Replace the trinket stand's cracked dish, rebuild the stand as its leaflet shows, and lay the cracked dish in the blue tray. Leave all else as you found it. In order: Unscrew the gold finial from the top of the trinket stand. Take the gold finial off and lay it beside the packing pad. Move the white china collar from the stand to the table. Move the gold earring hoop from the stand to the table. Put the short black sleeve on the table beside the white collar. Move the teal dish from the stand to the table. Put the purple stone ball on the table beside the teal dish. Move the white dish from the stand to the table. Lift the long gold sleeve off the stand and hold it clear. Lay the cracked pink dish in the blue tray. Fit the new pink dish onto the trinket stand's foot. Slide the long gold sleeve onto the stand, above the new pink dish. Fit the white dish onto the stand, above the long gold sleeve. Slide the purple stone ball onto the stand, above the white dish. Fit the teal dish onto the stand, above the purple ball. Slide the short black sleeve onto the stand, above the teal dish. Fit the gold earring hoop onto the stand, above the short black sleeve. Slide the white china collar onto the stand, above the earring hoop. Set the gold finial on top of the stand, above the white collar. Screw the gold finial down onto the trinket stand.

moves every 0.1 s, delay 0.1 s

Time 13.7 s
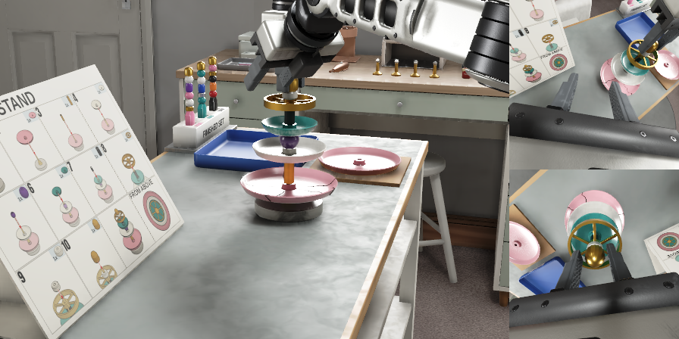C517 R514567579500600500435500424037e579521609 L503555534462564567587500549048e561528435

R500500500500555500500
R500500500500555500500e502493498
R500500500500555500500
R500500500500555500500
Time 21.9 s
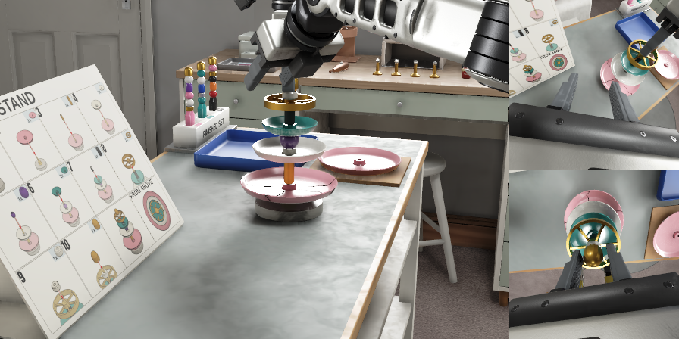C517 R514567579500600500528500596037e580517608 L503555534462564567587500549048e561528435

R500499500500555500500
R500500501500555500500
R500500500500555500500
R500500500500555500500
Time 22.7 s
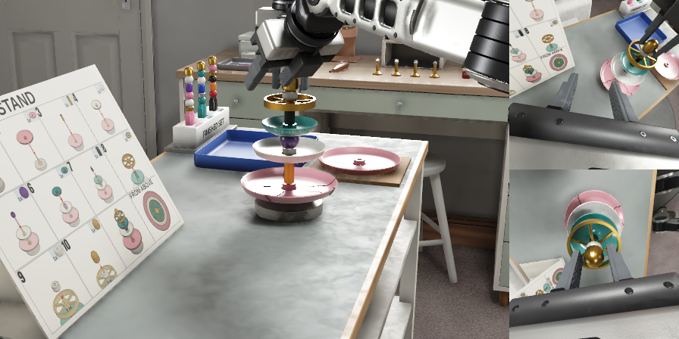C517 R514567579500600500594500466037e582512604 L503555534462564567587500549048e561528435

R500500500500523500500
R500499500499508500500
R500500500
R500500500500500500484
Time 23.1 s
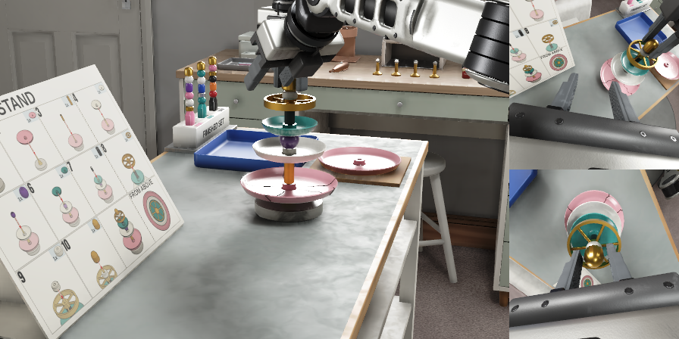C517 R514567579500600500575500434037e582511604 L503555534462564567587500549048e561528435

hold
hold
hold
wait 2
R500500500500480500500e500499499
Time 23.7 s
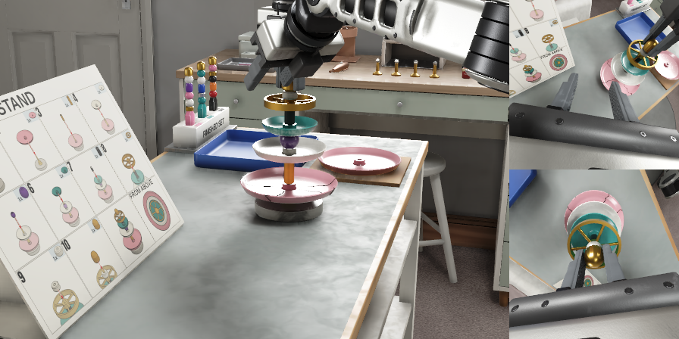C517 R514567579500600500575500433027e582511604 L503555534462564567587500549048e561528435

R500500500500460500500
R500500500500450500500
R500500500500447500500
R501500500500446500500
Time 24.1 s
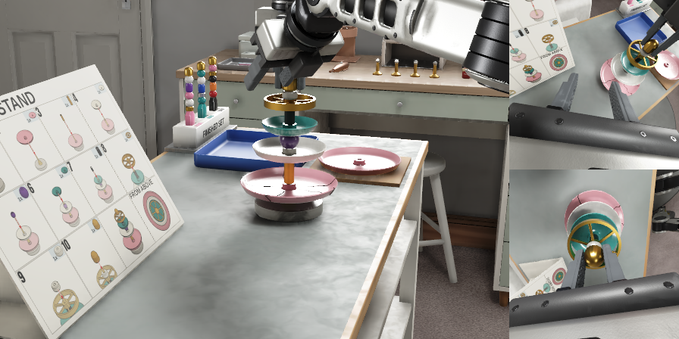C517 R514567579500600500599500485027e582512604 L503555534462564567587500549048e561528435

R501500500500445500500
R501500500500445500500
R501500500500445500500
R501500500500445500500
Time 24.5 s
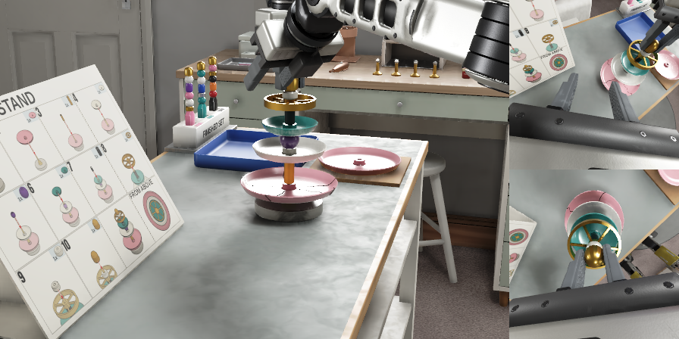C517 R514566579500600500579500562027e581515606 L503555534462564567587500549048e561528435

R501500500500445500500
R501500500500445500500
R501500500500444500500e500502502
R501500500500444500500
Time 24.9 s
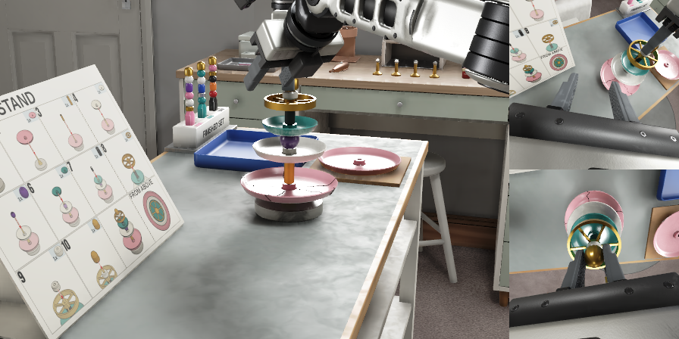C517 R514566579500600500518500598027e580517607 L503555534462564567587500549048e561528435

R501500500500445500500
R501500501500445500500
R501500501500445500500
R501500501500445500500
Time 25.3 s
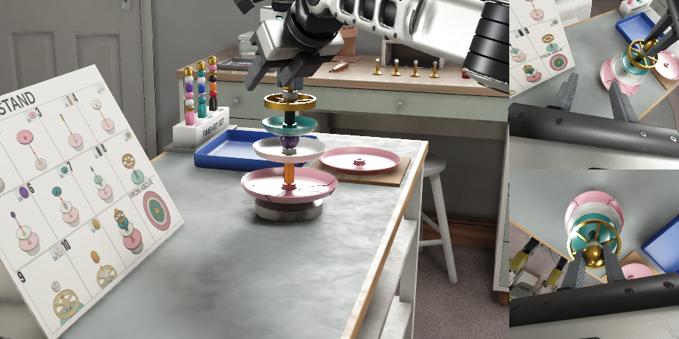C517 R514566579500600500432500573027e580519608 L503555534462564567587500549048e561528435

R501500501501445500500
R501500501501445500500
R501500501500445500500
R501500501500445500500e499501501
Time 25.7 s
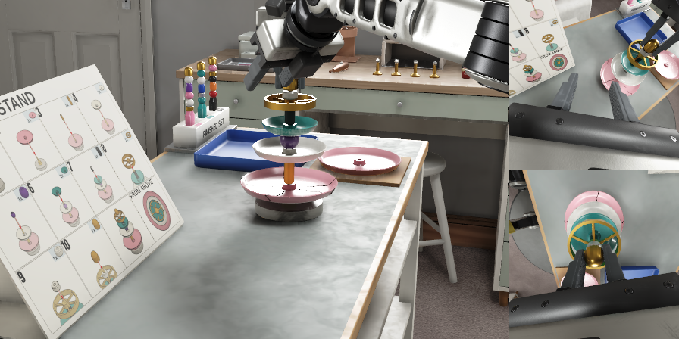C517 R514566579500600500400500500027e579521609 L503555534462564567587500549048e561528435

R501500502500445500500
R500500501500445500500
R500500501500445500500
R500500501501445500500
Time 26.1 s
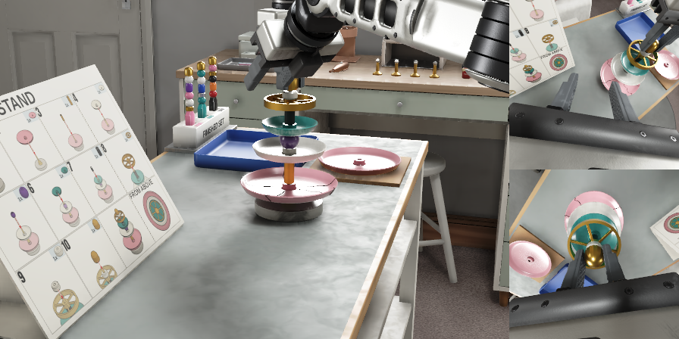C517 R514566579500600500431500427027e579523609 L503555534462564567587500549048e561528435

R500500501501446501500
R500500501500451500500
R500500501500460500511
R500500501500477500500
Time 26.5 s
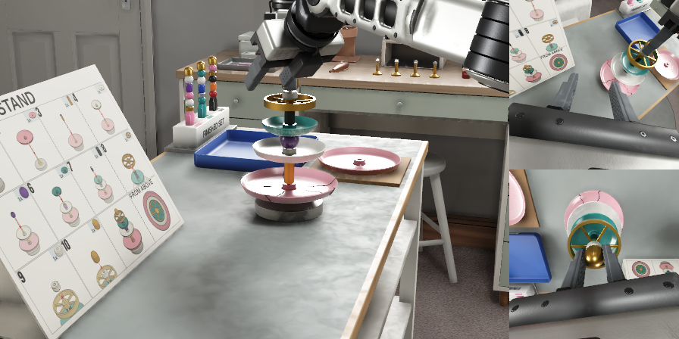C517 R514566579500600500500500400027e578524610 L503555534462564567587500549048e561528435

R500500500500492500500
hold
R500500499500503500500
R500500500500519500500
